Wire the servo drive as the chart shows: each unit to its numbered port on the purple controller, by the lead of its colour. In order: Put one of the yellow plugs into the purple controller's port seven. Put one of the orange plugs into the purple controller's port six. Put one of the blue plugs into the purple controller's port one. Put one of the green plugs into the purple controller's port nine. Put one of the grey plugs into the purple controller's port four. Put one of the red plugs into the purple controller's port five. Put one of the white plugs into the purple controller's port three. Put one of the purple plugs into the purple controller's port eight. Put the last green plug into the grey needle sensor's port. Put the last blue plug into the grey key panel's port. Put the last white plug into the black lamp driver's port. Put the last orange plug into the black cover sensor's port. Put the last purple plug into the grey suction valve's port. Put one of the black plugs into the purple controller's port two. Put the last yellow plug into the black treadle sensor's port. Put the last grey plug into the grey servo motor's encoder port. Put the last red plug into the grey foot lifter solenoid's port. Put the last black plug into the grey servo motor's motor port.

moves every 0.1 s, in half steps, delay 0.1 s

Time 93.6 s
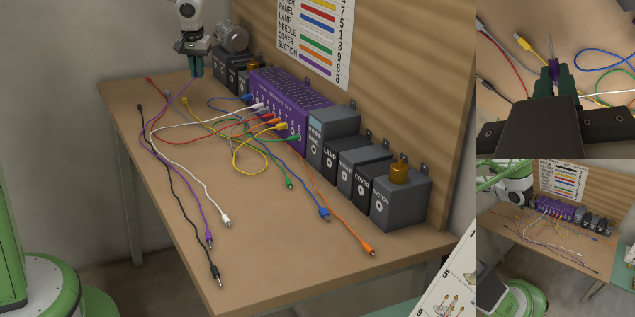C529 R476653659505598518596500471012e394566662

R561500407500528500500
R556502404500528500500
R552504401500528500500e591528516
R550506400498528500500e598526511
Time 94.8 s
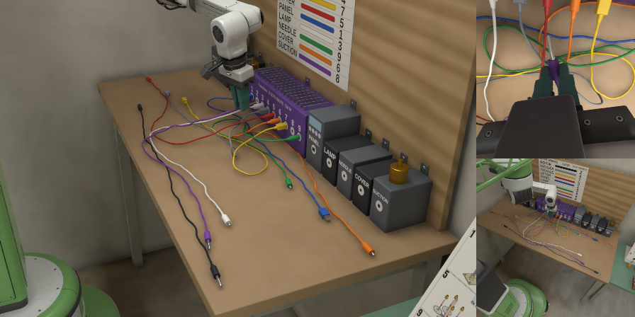C529 R510656598514598512561501421012e456585663

R560534421500532498500e589528450
R563550444500530500500e569524454
R559558466498526500500e547520463
R550544488498516500500
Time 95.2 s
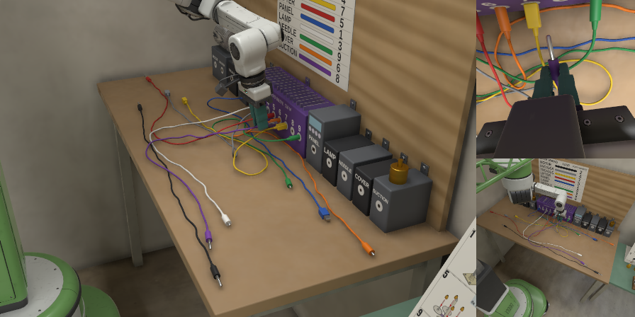C529 R522664584517598508542501409012e475590653

R538524502498508498500
R521508505
hold
hold
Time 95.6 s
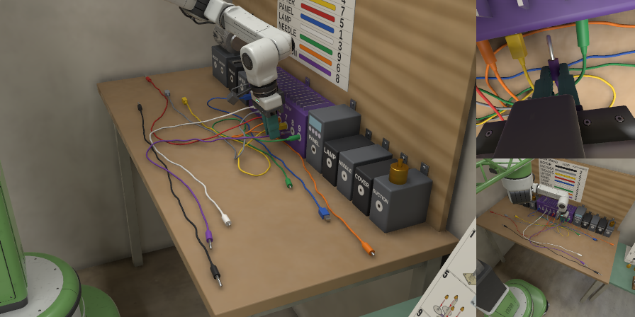C529 R529669583518598507537500407012e479592650

hold
hold
R500500502502500500500
hold
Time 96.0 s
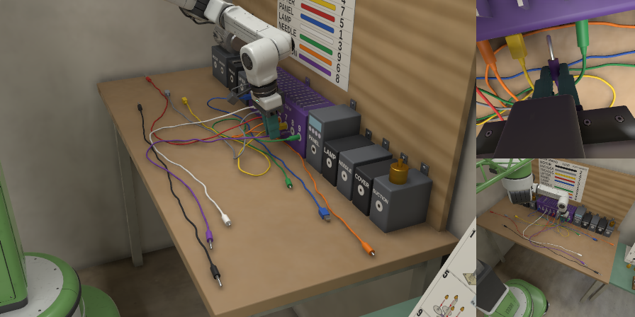C529 R529669583518598507537500407012e479592650

hold
R506498501
R511498505
R513498505
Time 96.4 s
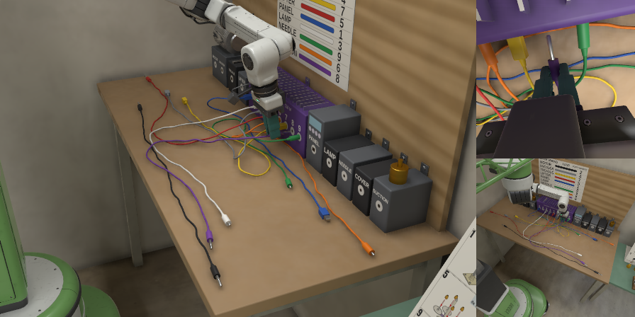C529 R530669584518598508537500407012e479592650

R513498505
R517500506
R519500508
R521498509500500498500
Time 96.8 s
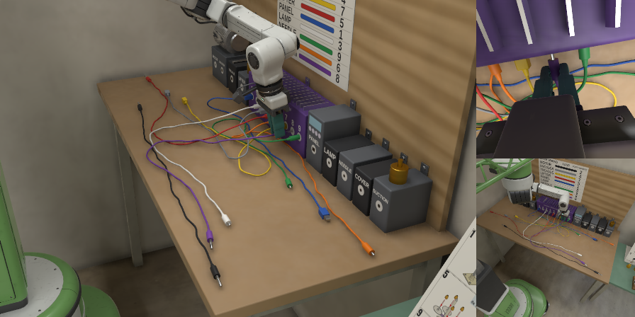C529 R533669585518598507537500407012e480592649

R522500511
R526498512501500496500
R526498512
R532498513
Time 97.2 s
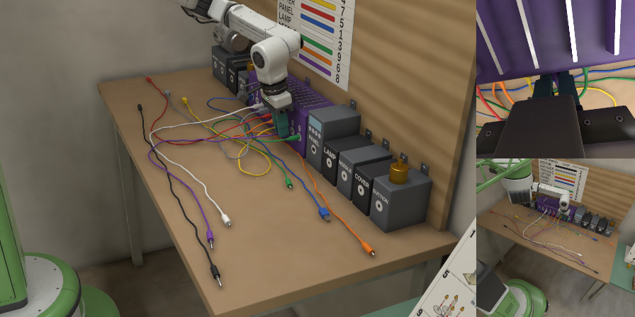C529 R536669586517598507537500407012e481591649

R530498513503500495500e511490498
hold
R522498511
hold
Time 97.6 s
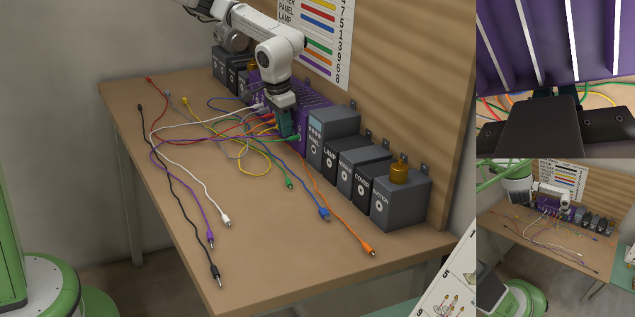C529 R538669587517598507537501407012e482591649

hold
R509500504501500494500
R498500500500500498500
R496500499
R496500499
hold
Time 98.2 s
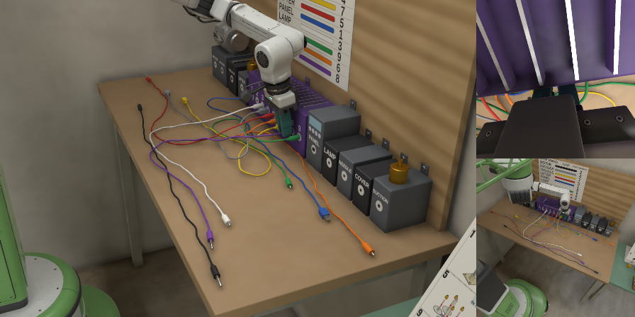C529 R538669587517598507537500407012e482591649

hold
R496498499500500500511
hold
hold
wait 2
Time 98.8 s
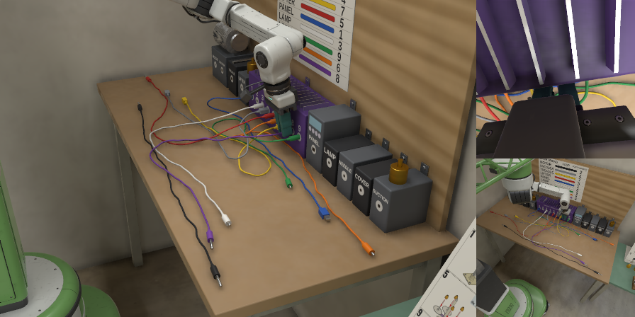C529 R538669587518598507537500407012e482591649

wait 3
R500500500
hold
hold
R493478496
R486458491500502500500
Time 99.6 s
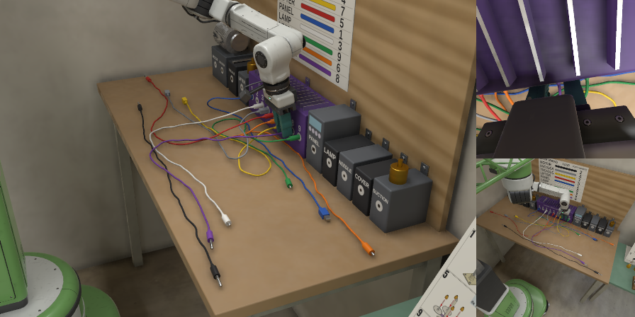C529 R537669587518598507537500407023e481591649

R483456482500514500500e507472508
R483468474500528500500e514472503
R485476466500536502500e516476499
R486482462500540502500e517482496
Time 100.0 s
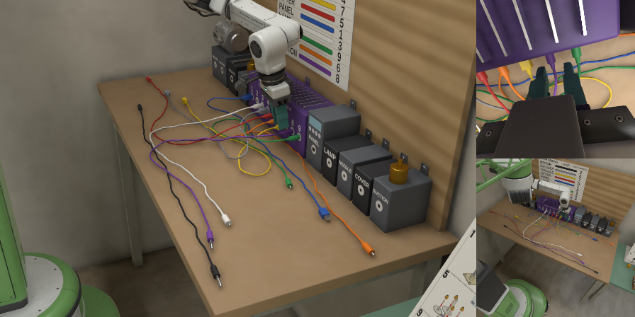C529 R534661583519598505527500404023e483586650

R489488459500540500500e521486490
R491492457500540500500e523488489
R495496458500540500500e526488485
R498498463500540500500
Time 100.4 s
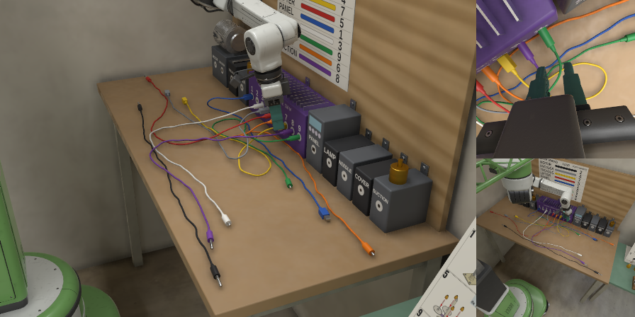C529 R532658575519598500499500400023e487583648

R500502463500540500500
R500504463500538500500
R502506462498538500500
R503506460498540500500
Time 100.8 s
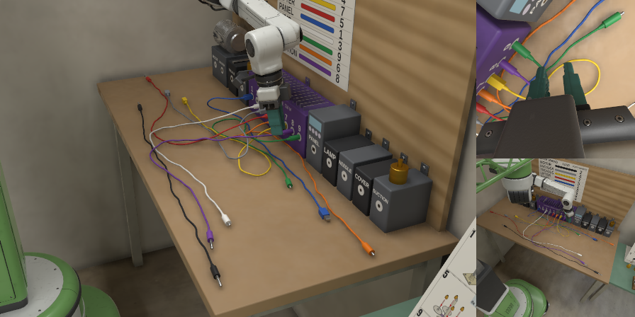C529 R531659567518598495470501405023e492581645

R505510458500540500500e530492476
R507512459500540500500
R507512459500540500500
R505512458500540500500
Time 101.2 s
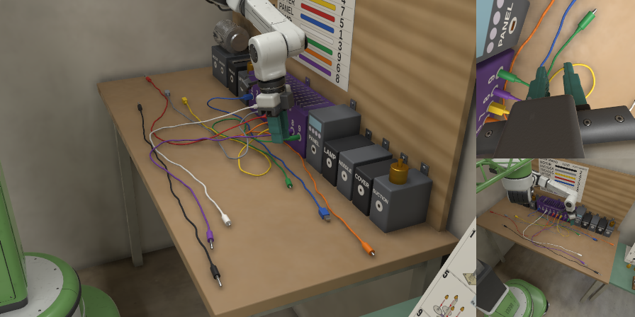C529 R532661558516598490444500417023e498580640

R505512458500540500500
R507512459500540500500
R507514459500540500500
R505514458498538500500e526500465
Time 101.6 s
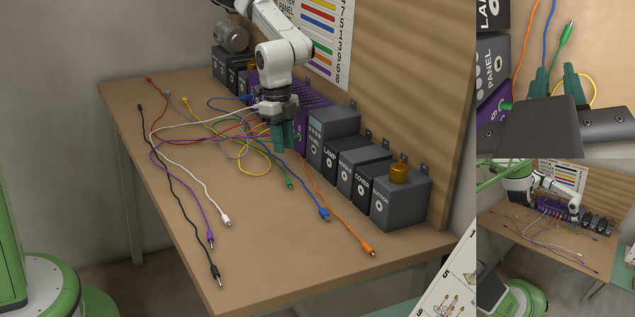C529 R534664550512598486422500437023e503581633

R505512460500536500500
R505508466500532500500
R503504478500520500500
hold
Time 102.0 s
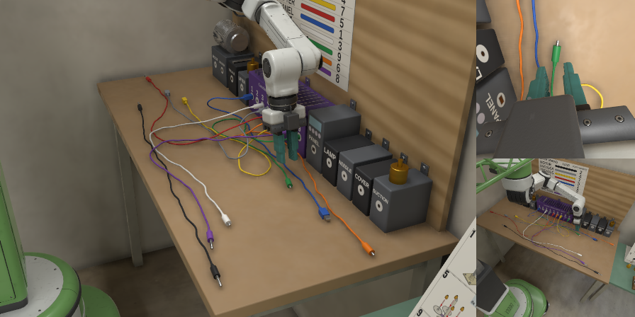C529 R535666541507598483408500460023e508581626

hold
hold
R500514500500512500500
R502528500500524500500
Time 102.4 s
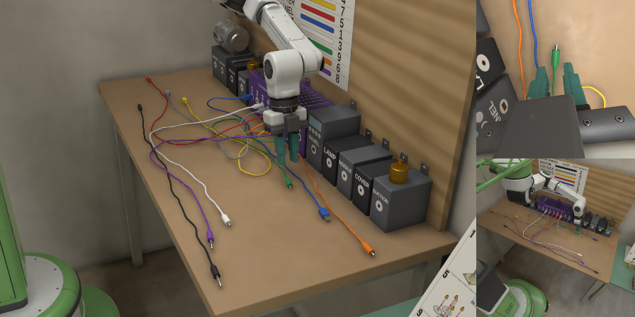C529 R535667541507598483407500463023e509581625

R502536500498530502500
R502538502500530500500
R502538502500524500500
R500534500500514500500
